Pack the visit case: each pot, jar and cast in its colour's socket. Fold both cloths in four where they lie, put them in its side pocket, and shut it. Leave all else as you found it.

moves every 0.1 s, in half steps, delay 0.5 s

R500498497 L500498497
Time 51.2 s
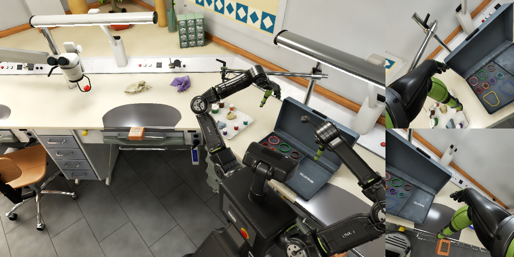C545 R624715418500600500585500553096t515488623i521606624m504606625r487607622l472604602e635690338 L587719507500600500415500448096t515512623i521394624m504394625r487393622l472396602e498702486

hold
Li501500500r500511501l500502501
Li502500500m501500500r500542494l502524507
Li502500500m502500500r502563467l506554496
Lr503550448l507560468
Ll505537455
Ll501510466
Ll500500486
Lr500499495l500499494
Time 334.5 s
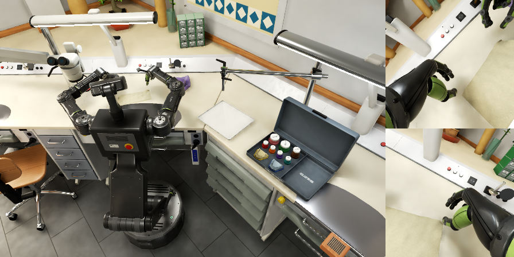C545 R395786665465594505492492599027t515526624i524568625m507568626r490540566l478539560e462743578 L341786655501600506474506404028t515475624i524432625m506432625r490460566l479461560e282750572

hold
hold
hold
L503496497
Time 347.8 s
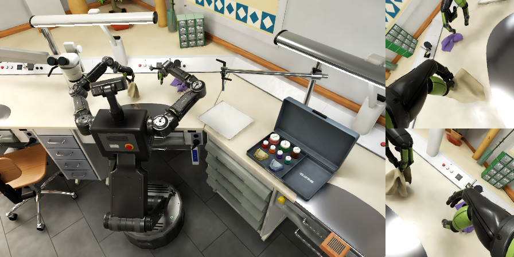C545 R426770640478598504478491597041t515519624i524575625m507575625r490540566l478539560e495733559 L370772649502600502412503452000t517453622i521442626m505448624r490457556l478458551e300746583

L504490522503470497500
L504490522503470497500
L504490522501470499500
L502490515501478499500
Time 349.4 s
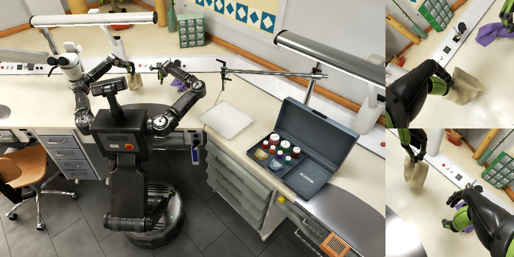C545 R426770640478598504478491597041t515519624i524575625m507575625r490540566l478539560e495733559 L372768663504600508450509414000t518453622i516441626m504451623r490457556l478458551e306740585

hold
L500498497
L500500492
L500502482
L501504472497500500500
L502508459496500502500
L501510450495500503500
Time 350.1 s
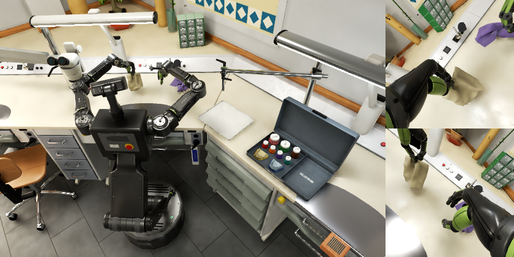C545 R426770640478598504478491597041t515519624i524575625m507575625r490540566l478539560e495733559 L372768663504600508450509414000t518453622i516441626m504451623r490457556l478458551e306740585

L501510448495500503500e481494491
L503510449496500502500
L503508449496500502500
L504510447495500503500
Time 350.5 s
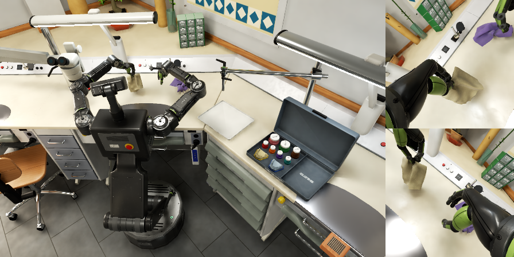C545 R426770640478598504478491597041t515519624i524575625m507575625r490540566l478539560e495733559 L373769657504600506450507414000t518453622i516441626m504451623r490457556l478458551e302740584

L503510449495500503500
L502514464495500503500
L500520492495500503500
L499524513495502503500
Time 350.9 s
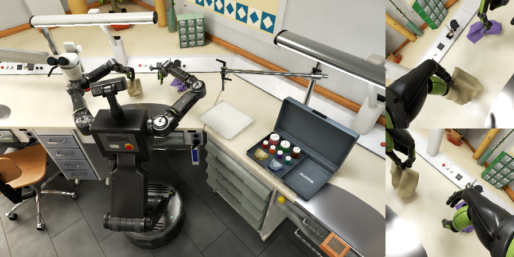C545 R426770640478598504478491597041t515519624i524575625m507575625r490540566l478539560e495733559 L373772646502600503450504413000t518453622i516441626m504451623r490457556l478458551e297740581

L498526520493502502500
L498524520495500503500
L498524523495500503500
L497524524496500502500
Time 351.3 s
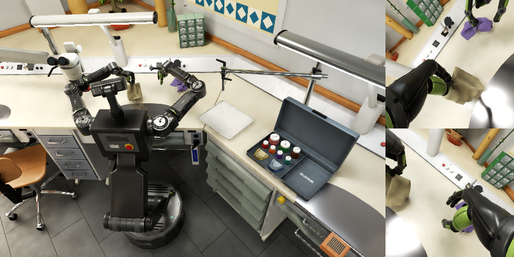C545 R426770640478598504478491597041t515519624i524575625m507575625r490540566l478539560e495733559 L373776639500600500450499413000t518453622i516441626m504451623r490457556l478458551e296741580

L496524526496500502500
L497524527496500504500
L497524527496500504500
L497524527496500502500
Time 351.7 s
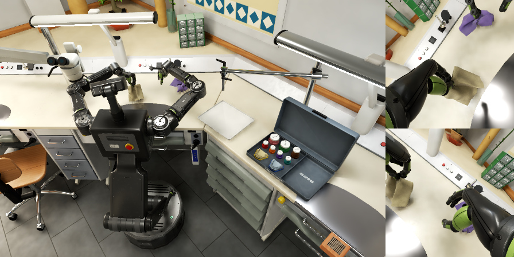C545 R426770640478598504478491597041t515519624i524575625m507575625r490540566l478539560e494733559 L373781644497600495450494414000t518453622i516441626m504451623r490457556l478458551e299743583

L497524527496500502500
L497522527497500503500e530504511
L497522524499500501500e525504509
L496520526
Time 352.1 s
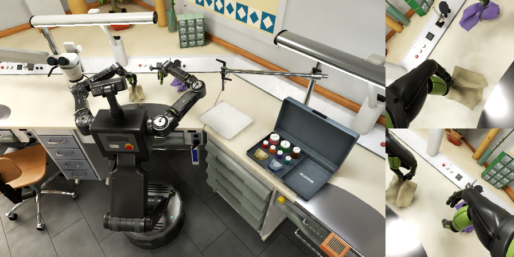C545 R426770640478598504478491597041t515519624i524575625m507575625r490540566l478539560e495733559 L372787650495599491450490414000t518453622i516441626m504451623r490457556l478458551e304745585

L496520526500500500500
L497520524
L496518523
L496518523
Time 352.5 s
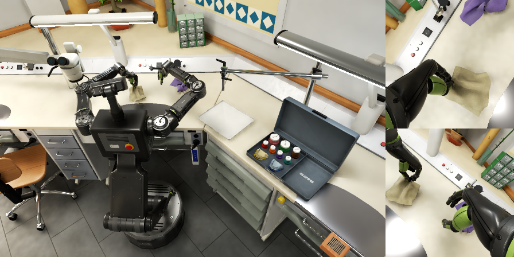C545 R426770640478598504478491597041t515519624i524575625m507575625r490540566l478539560e495733559 L372793656493599488450487414000t518453622i516441626m504451623r490457556l478458551e309747587

L496516523
L498514520
L498512517
L498508511
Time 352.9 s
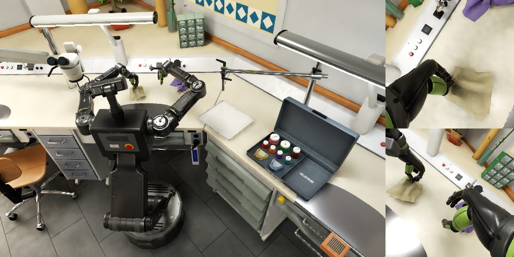C545 R426770640478598504478491597041t515519624i524575625m507575625r490540566l478539560e495733559 L371797662493599488450486414000t518453622i516441626m504451623r490457556l478458551e314749588

L496504507
L499500504
hold
hold
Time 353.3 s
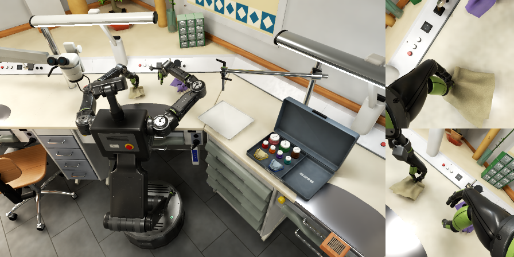C545 R426770640478598504478491597041t515519624i524575625m507575625r490540566l478539560e495733559 L371801667493599488450486414000t518453622i516441626m504451623r490457556l478458551e319751589

hold
hold
hold
hold
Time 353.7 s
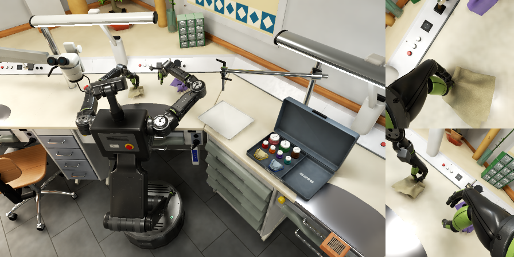C545 R426770640478598504478491597041t515519624i524575625m507575625r490540566l478539560e495733559 L371802669493599488450486414000t518453622i516441626m504451623r490457556l478458551e321752590

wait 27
Lt502473485
L499498499501500499500t501477488i504520492m501510494r500500501l500500501
L499496499504500498500t499493496i505511496m501501498r500500503l501501504
L497496500507500495500t496513502i503498499m502486503r500502507l501502506
L496496502511500494500t494514503i500498499m502484506r500502508l501502506
L495498503511500494500t494524502i501488499m503476504
L496498504511500494500t498515501i501490500m501487501r500501503l500501502
L498496509512500492500t499508500m500493500l500500502
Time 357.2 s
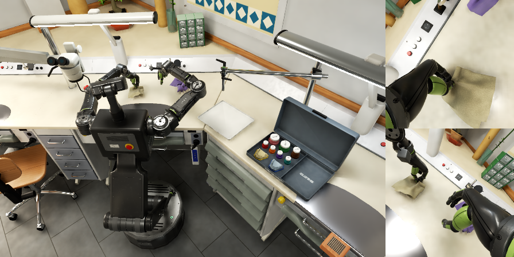C545 R426770640478598504478491597041t515519624i524575625m507575625r490540566l478539560e495733559 L371802669494599489450487414000t521453622i522441626m504456620r490457557l478458552e320752589

L496496513514500494500l500500501
L495498517514498494500t501500500m500501500
L494498522512498492500
L494498522512500492500
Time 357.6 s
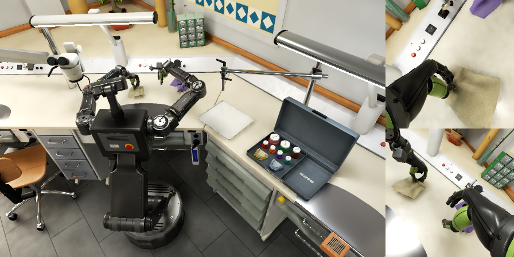C545 R426770640478598504478491597041t515519624i524575625m507575625r490540566l478539560e495733559 L370801671498600496450496414023t515472624i524434625m507433625r490459565l479461558e315754588

L497494521512500492500
L495488520511500494500
L497478516508500497500
L499464504505500497500
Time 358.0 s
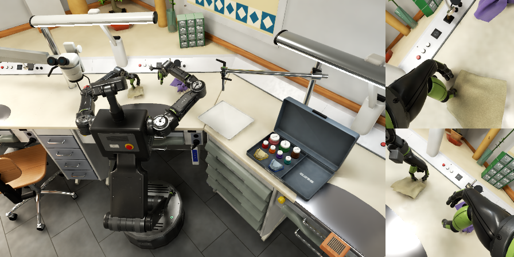C545 R426770640478598504478491597041t515519624i524575625m507575625r490540566l478539560e495733559 L370801675503600506450507414030t515476624i524431625m506431625r490460566l479461559e313756588

L501450490501500499500e493470502
L502442477497500503500e487464496
L504438466493500505500
L503444460490500505500
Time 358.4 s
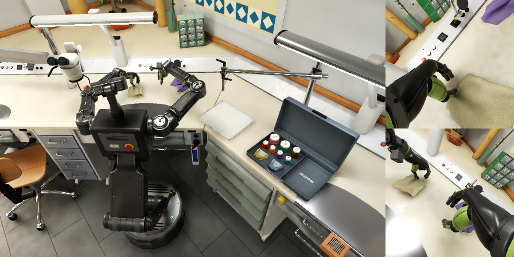C545 R426770640478598504478491597041t515519624i524575625m507575625r490540566l478539560e495733559 L369800680508599514451516415030t515476624i524431625m507431625r490460566l479461559e314757588

L505450461490500505500
L504470474493500505500
L501488490496500502500
hold
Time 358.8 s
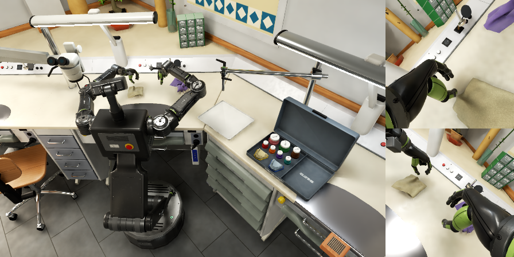C545 R426770640478598504478491597041t515519624i524575625m507575625r490540566l478539560e495733559 L370790678508599514450516415030t515476624i524431625m507431625r490460566l479461559e311750587

hold
R503504497506502500500
R505510494513504498500
R509520492521506495500
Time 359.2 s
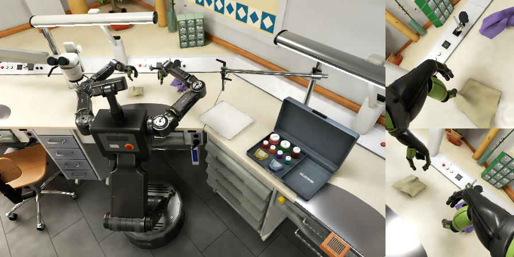C545 R426770640478598504478491597041t515519624i524575625m507575625r490540566l478539560e495733559 L370781671504600508450509414030t515476624i524431625m507431625r490460566l479461559e309746587

R509526492525506493500
R511530491528506493500 L500498497
R512528492529508494500
R512530492529508494500
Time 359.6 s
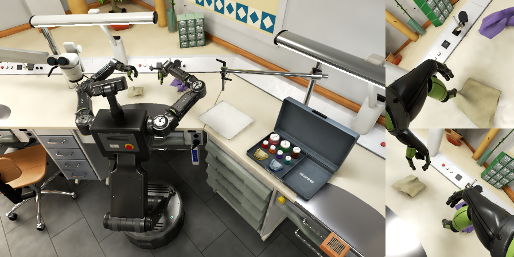C545 R426771640479597507479489597041t515519624i524575625m507575625r490540566l478539560e496734558 L370782671505600507450509414030t515476624i524431625m507431625r490460566l479461559e310746587

R511530491529508491500
R509530492529508491500
R511530494529508491500
R511532494529508491500e507544493 Le503502500
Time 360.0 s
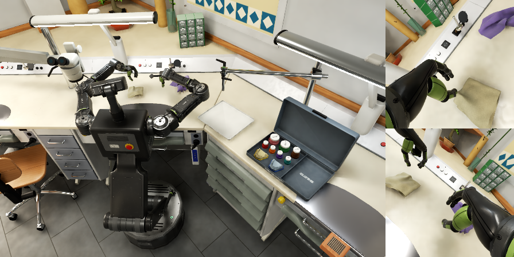C545 R429777640484595526482471594041t515519624i524575625m507575625r490540566l478539560e501739554 L370782671505600508450509414030t515476624i524431625m507431625r490460566l479461559e310746587

R511530494531508493500e507544493
R511530494531508493500 Le501500499
R511532494528508493500
R508520494521506495500
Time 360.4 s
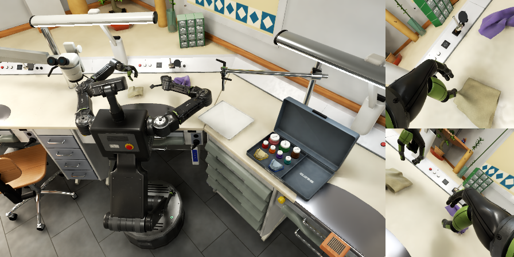C545 R432783640491588547486452587041t515519624i524575625m507575625r490540566l478539560e504748552 L370782671505600508450509414030t515476624i524431625m507431625r490460566l479461559e310746587

R504514496514502496500
R501504499
hold
hold
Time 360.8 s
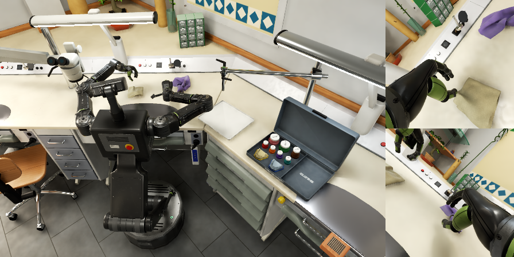C545 R434790639499576565488435575041t515519624i524575625m507575625r490540566l478539560e504758551 L370782671505600508450509414030t515476624i524431625m507431625r490460566l479461559e310746587

L499514499499488501500t500501500i500499500m500499500
L497530500496476502500t500502500i500498500m500498500
L500538500494470500500
L500538500493468502500t500502500i500498500m500498500
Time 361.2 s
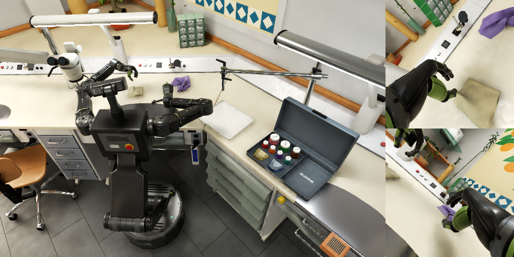C545 R435792639501570571488429570041t515519624i524575625m507575625r490540566l478539560e504761550 L370782671505600508450509414030t515476624i524431625m507431625r490460566l479461559e310746587

L500538500495468503500
L497536500495470503500t500502500i500498500m500498500
L497536500496472502500
L497534500496476502500
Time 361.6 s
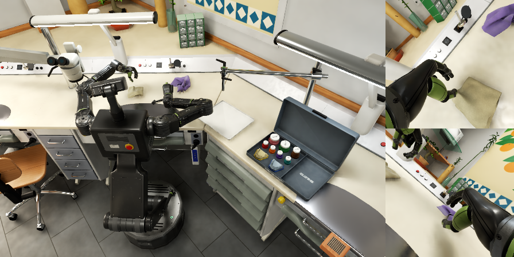C545 R435792639501570571488429570041t515519624i524575625m507575625r490540566l478539560e504761550 L370786672503600506461507408033t515477624i524429625m507430625r490460566l479461559e311747587

L499528499497486500500
L500522497
L497520497e503506500
L497518497e503506500
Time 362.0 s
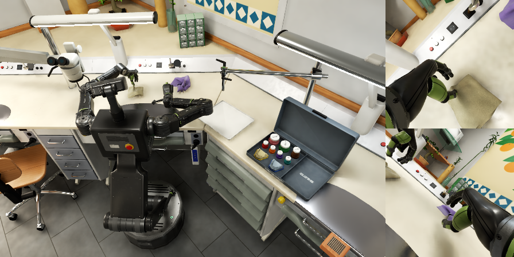C545 R436792639501570571488429570041t515519624i524575625m507575625r490540566l478539560e504761550 L370795672501600502482502402036t515479624i524427625m507428625r490460566l479461559e315749588

L499514499501500501500e504506501
L500514497e507504504
R500496497 L500506497e506502503
L499502499e506502503
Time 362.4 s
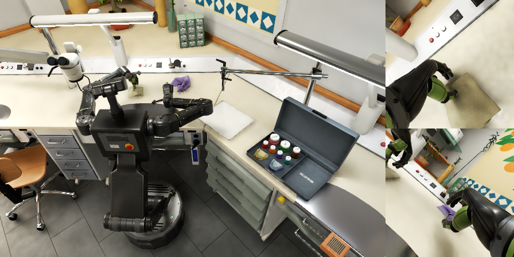C545 R436792639501570571488429570041t515519624i524575625m507575625r490540566l478539560e504760550 L370801672501600500491500400038t515479624i524427625m507427625r490460566l479461559e317751589

Le506504503
hold
hold
hold
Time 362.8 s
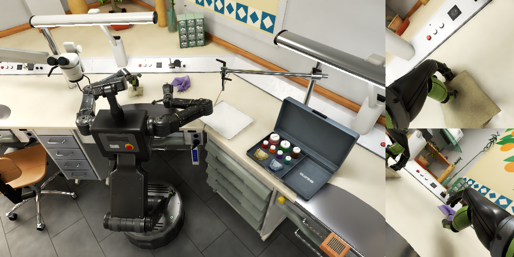C545 R435793639501570571488429570041t515519624i524575625m507575625r490540566l478539560e504761550 L370805672500600500491500400038t515479624i524427625m507427625r490460566l479461559e317752589

hold
Lt500497500i500501500m500502500
Lt501490499i500504500m500505499r500500499l500500499
Lt500496500i500501500m500502500r500499500l501500500
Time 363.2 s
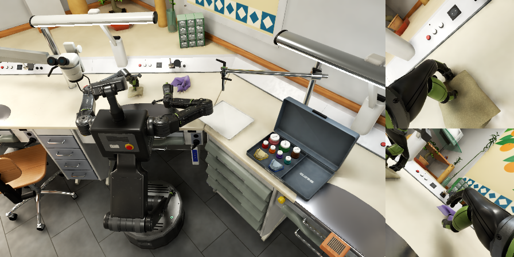C545 R436792639501570571488429570041t515519624i524575625m507575625r490540566l478539560e504761550 L370805672500600500491500400037t515479624i524427625m507427625r490460566l479461559e317752589

Lt501490498i500505499m499505498r500499498l500500498
Lt500499500i500501500m500501500r500500501l500500501
Lt501491498i499505499m500505499r500500499l500500499
Lt501486496i499507498m500507498r500500497l500500497
Lt501489497i499506499m500506498r500500497l501500497
Lt500492498i500505500m500505499r500500497l501499498
Lt500499500r500500497l501499498
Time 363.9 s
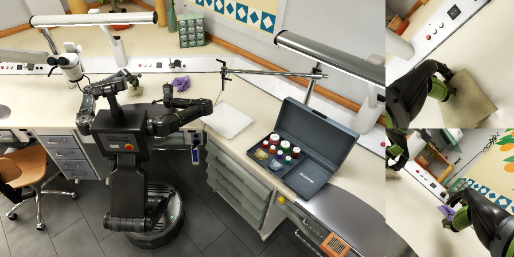C545 R435792639501570571488429570041t515519624i524575625m507575625r490540566l478539560e504761550 L370805672500600500491500400024t516471623i524431625m506432624r490459565l479461558e317752589

Lt500495499i500504499m500504500l500500498
Lt500497500r500500497l500500498
Lt500495499i500504499m500504499l500500498
Li500503500r500499497l500499498
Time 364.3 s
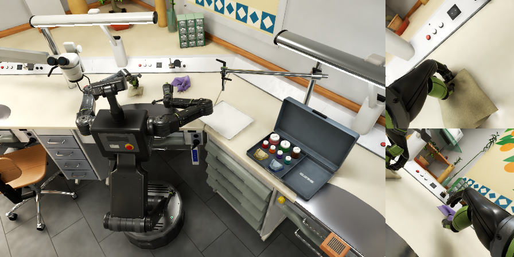C545 R435792639501570571488429570041t515519624i524575625m507575625r490540566l478539560e504761550 L370805672500600500491500400006t517459620i523438624m506439623r490460562l479460556e317752589

Lt501490496i499506499m499507498
Ll500499499
Lt501483493i499510497m499510496r499499499l500499499
Lt501484493m500509496
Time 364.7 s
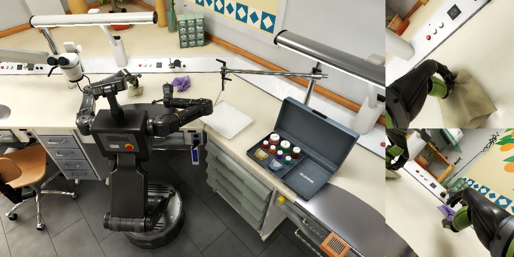C545 R435792639501570571488429570041t515519624i524575625m507575625r490540566l478539560e504761550 L370805672500600500491500400001t517457621i523441623m506441623r490460559l479460553e317752589

Lt502479489i498513495m500512494r499498499
Lt502478489i498514495m500512495
Lt502477488i497515494m499512494
Lt502476487i497516494m499513494
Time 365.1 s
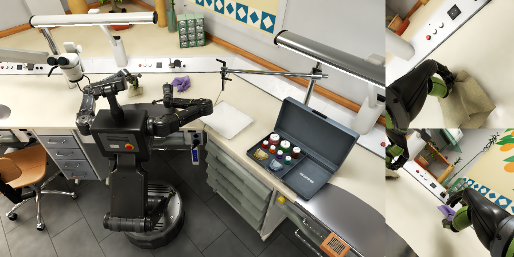C545 R436792639501570571488429570041t515519624i524575625m507575625r490540566l478539560e504761550 L369805672500600500491500400000t517455620i523442624m505444623r490459557l478459551e317752589

Lt502475486m499514493
Li498517493
Lt500474486
Li497517493
hold
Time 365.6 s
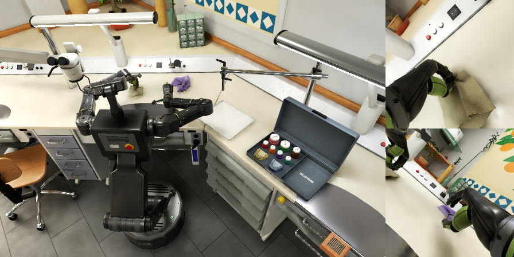C545 R436792639501570571488429570041t515519624i524575625m507575625r490540566l478539560e504761550 L370805672500600500491500400000t518455621i523442625m506445623r490457556l478458551e317752589

Lt499473486
Li496518492m496514492
hold
Lt500473485m496515492
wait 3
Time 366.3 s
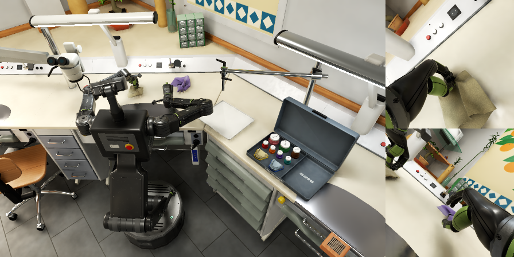C545 R436792639501570571488429570041t515519624i524575625m507575625r490540566l478539560e504761550 L370805672500600500491500400000t520455622i522442625m509446624r490457556l478458551e317752589

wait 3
L498492496
L498486496
L500476497
L500470497
L500466497
L500464497
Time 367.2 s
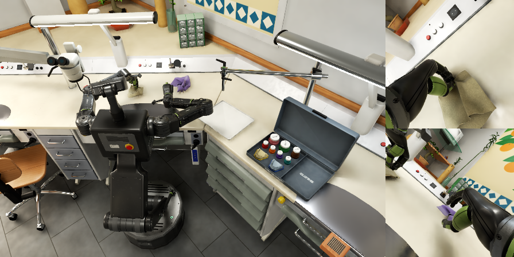C545 R436792639501570571488429570041t515519624i524575625m507575625r490540566l478539560e504761550 L370805672500600500491500400000t520455622i522442625m507447624r490457556l478458551e317752589

L500464497
L498466496
L498468496
L499468499
